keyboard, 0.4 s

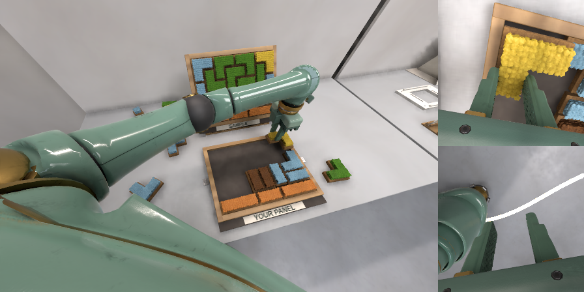R 489 343 -128, 0 100 0, 89 0 -45, 36. L 216 426 362, -1 100 -1, 24 -1 -97, 29. Base. Head 26 54. Camera 485, 0 81 58, 100 0 0

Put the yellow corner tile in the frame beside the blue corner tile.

L> f10 x10
